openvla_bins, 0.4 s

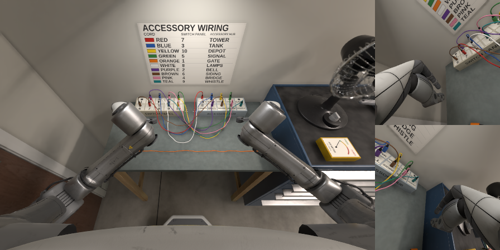R 334 -14 683, 36 51 78, 35 -85 39, 5, tips 16 35 134, 17 66 136, 6 47 81, -11 43 71. L -270 -11 681, -35 51 78, 35 85 -39, 5, tips 16 -35 134, 17 -66 136, 7 -47 80, -11 -43 71. Base. Head 0 54. Camera 703, 0 -58 -81

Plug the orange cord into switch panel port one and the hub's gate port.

159 170 119 107 155 82 13 128 128 128 128 128 128 128 128 128 128 128 128 131 173 125 107 99 176 12 128 128 128 128 128 128 128 128 128 128 128 128 128 128 128 128 128
